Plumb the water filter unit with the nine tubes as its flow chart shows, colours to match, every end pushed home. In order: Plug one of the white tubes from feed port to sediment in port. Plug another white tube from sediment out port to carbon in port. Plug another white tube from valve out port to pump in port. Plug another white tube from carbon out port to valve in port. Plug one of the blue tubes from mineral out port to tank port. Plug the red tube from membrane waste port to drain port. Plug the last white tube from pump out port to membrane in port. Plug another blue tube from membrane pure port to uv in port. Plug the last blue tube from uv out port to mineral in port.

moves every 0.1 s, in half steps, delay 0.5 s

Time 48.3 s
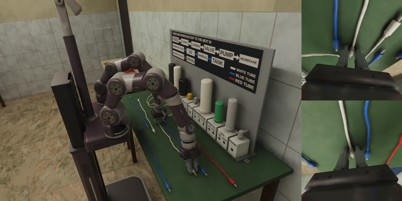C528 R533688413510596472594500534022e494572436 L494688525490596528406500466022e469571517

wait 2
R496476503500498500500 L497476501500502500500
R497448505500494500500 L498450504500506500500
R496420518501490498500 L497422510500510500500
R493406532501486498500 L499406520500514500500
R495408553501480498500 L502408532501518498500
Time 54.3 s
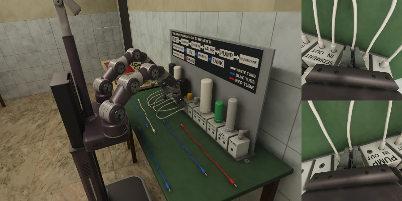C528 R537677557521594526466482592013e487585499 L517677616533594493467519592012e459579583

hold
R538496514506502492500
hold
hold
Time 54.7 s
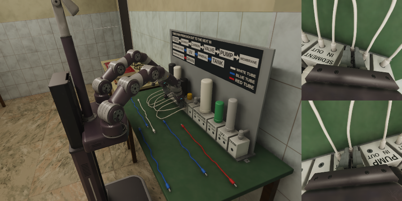C528 R538677557519595524466483592013e489587500 L517677616531595492466519592012e460581583

R521498508 L520498505
R508498502 L508500502
R498500499 L497500496
R491500496 L490500493
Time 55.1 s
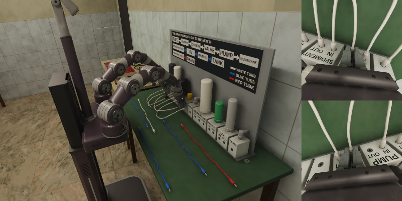C528 R538677558519595525466483592013e489588500 L518677616531595492466519592012e461582583

R490500493 L490500493
hold
hold
R492498494499500502510 L492500494500500500510
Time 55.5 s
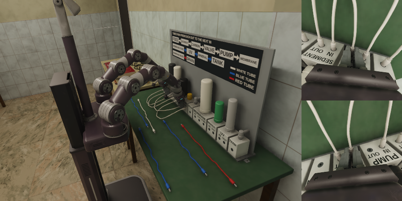C528 R539677558521594526466482592013e489586499 L518677616533594493466518592012e460580583

R494498495 L492500494500500500509
L495498496
R499496497500502500500 L499494497
R494486488500510500500 L494484495499492502500
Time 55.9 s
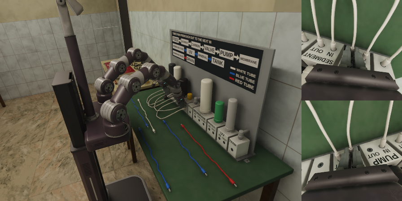C528 R539677558523594527466481592013e487584499 L518677616535594494467518593012e459578583

R488470474498518499500 L482470487499482502500
R480460448498528499500 L472460475502472501500
R479460428496534498500 L466460464504466502500
R482466412496538500500 L466466455504462502500
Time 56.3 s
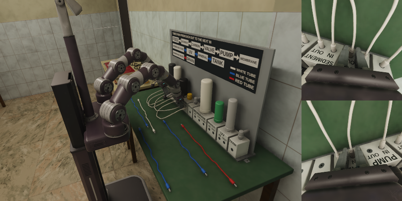C528 R537677557522594527466482592023e487584499 L517677616535593494467518593021e458578583

R485476406496540500500 L469476450503462504500
R486482400493540501500 L470482448504462506500
R487486396493540501500 L469486445504462506500
R488488390493540501500e491464463 L468488442504462506500e495482473
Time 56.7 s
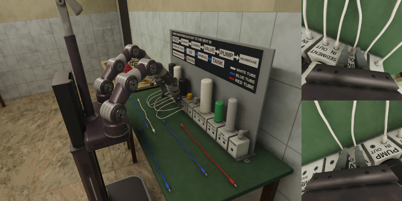C528 R535671550526594522481482597023e484577496 L513671613535594500453517586021e456571579

R487492388493540501500 L469490441502462505500
R487494388494540504500 L469494439502460505500
R488496386494540504500 L469496439502460505500
R490496387492538503500 L470496441504460506500e497490456
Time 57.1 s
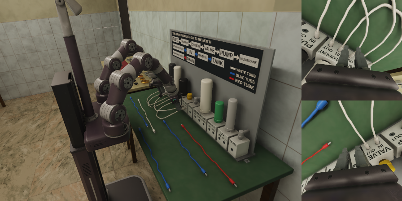C528 R532666531531594511509486599023e479566488 L506666602531594512430514570021e453560569

R490498387492540503500 L469498443504460506500e500494458
R489500388494540504500 L470500446502460505500e503496461
R489502393495540502500 L472502447500460504500e505498467
R490502396495540502500 L472504447500460504500
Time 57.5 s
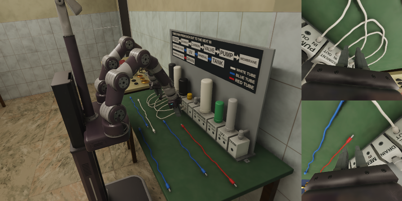C528 R530665508531595499537489592023e477559479 L500665589523595521413510548021e451554559

R492504396496540505500 L471506449500462504500
R493508399496540505500 L472508451500462504500
R492510405496538505500e520502467 L474510452497462505500
R492512410496538505500e522506468 L477512456497462505500
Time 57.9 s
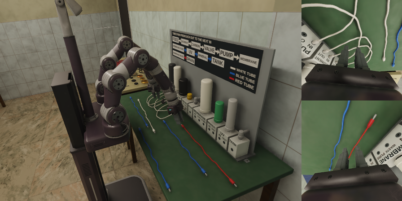C528 R528665484527595487562493578023e476556470 L494665577512595528402506521021e451552550

R493514417496538503500e524510469 L479514461498464504500
R493512435496532503500e518512476 L481514471498470504500
R493510455497522501500e515510483 L485510480499478502500
R496504476497512501500e508504493 L491506491
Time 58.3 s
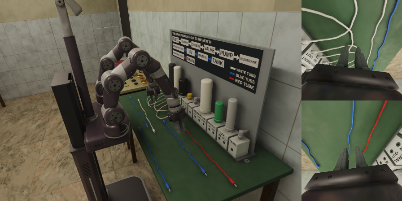C528 R526666463519596478582497557023e477555462 L488667567501595530400503492021e452553543

R497500492e504502500
Re501500503
hold
hold
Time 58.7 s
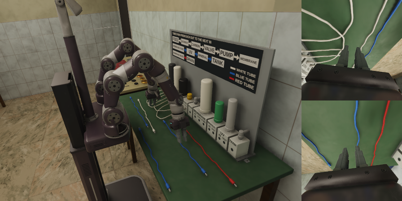C528 R525669447510596473594500535023e481556455 L484670559491596528405500468021e455555539

hold
hold
L499500502
R497498501
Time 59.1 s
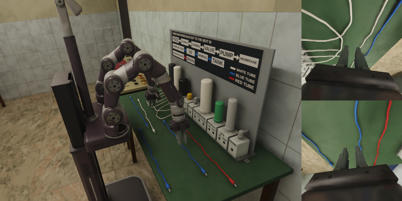C528 R525670445509596472595501532023e483557454 L484670558490596527406500466021e456555539

L497500501
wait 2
B501496500
B503485500
R501500498 B505470499
B507457499
B509447499
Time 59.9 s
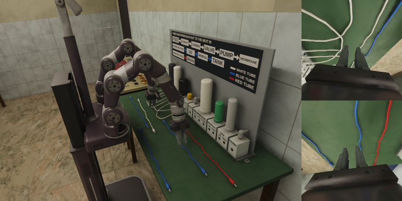C528 R525670445509596472595501532023e482557454 L484671559490596527406500466021e456555539

B510444499
L497498501500498500500 B510446499
B509454499
B506466499
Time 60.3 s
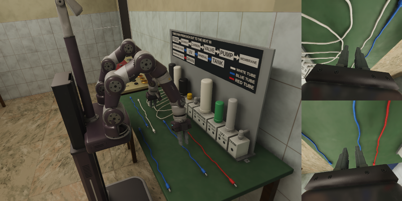C528 R528669441509595471595501532023e486557449 L486671554490596527406500466021e459555534

B503481500
hold
hold
hold
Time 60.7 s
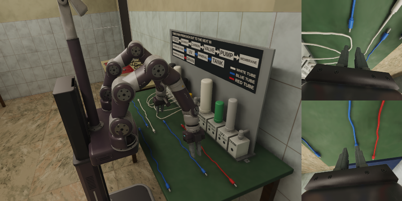C528 R540670419509596472595501532023e497557428 L499670532490596528406500466021e471555513

hold
hold
hold
hold
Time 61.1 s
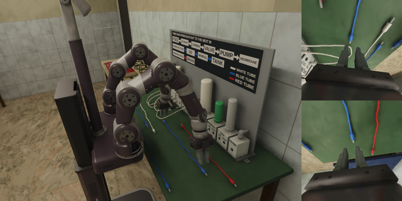C528 R545670410509596472595501532023e502557420 L504670524490596528406500466021e475555505

hold
R500522504 L501522498
R504546506500498500500 L506546496
R506556507500496500500 L508556497
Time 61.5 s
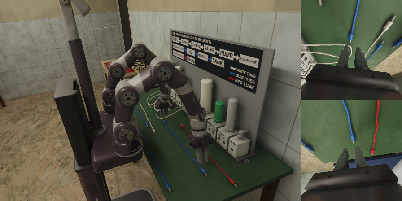C528 R544670411509596472595501532023e502557420 L504670525490596527406500466021e475555505

R504552506501496498500 L507552499
R500542504 L501542498
R496530503 L498532499
R497524501 L497524501
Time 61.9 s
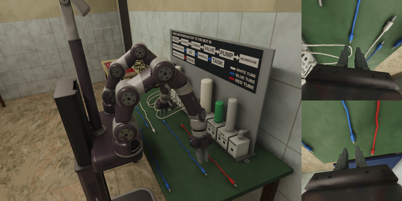C528 R544672411509596472595501532023e503558420 L504672524490596527406500466021e477556505

R498520499 L498520499
R498512499 L498512499
hold
hold
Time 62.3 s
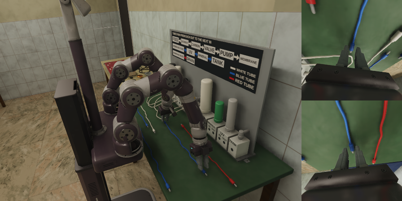C528 R546683412509596472594501534023e509567422 L506684524490596527406500466021e484565505

R499498502500500500477 L497500501500500500478
hold
hold
hold
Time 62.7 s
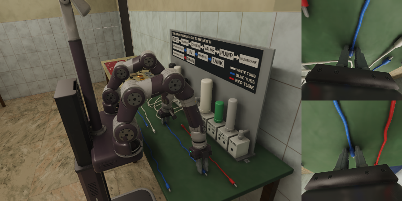C528 R546688412510596472594500534022e511570423 L505688524490596527406500466021e486568505

hold
hold
R498474499500498500500 L500476500500502500500
R498444499500494500500 L501446498500506500500
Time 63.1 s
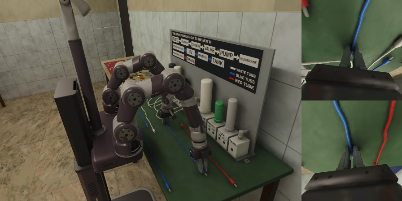C528 R546688413510596472594500534013e511570423 L505688524490596527406500466012e486568505

R499416502501490498500 L504416491500510500500
R503400504501484498500 L510400483501516498500
R509402509501476498500 L523402471501526498500
R516416514501468498500 L536414462501532498500
R521440517502464496500 L546438453500536496500
R525460518504462497500 L552460447498538495500
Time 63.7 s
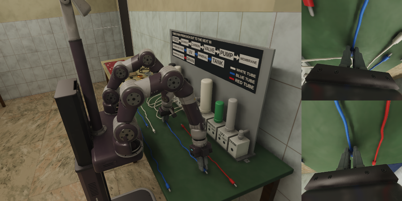C528 R546682412511596472593500536013e508566422 L506683524491596528405500468012e483564505

R526476519504462495500 L551478444498538495500
R525488518504462495500 L550490446498538495500
R523496517504462495500 L548496445499540493500
R521498517506462496500 L548498445499538493500
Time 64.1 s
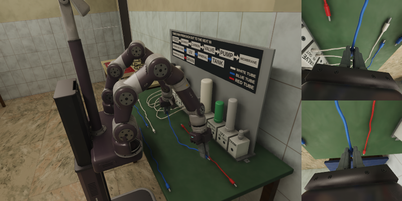C528 R548663414517595476586498551013e497553420 L510663518498595530401502485012e472552500

R518500517506462496500 L547502443498538495500
R518502517504462495500 L546504444496538494500
R519508516504462497500 L544508444496538494500
R519510516505462498500 L543510443495538496500
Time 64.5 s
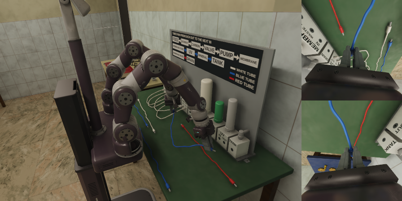C528 R553657418525595484568494574013e494549419 L522657506509595528401505513012e471551495

R517512515505460498500 L543514443495538496500
R516514514505460498500 L543516443495538496500
R515516516505462498500 L541518446495538496500
R518520517505462498500 L543520447494540495500
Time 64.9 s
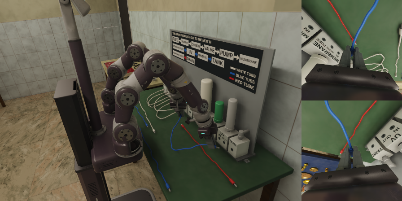C528 R558657422531595495544490589013e496549418 L532658494520595523409509540012e474553491

R523526517504460500500 L545526452494538495500
R525532516506460501500 L549532457495538496500
R532540517506460501500 L553542463495538496500
R535544519504464500500 L553546472493536497500
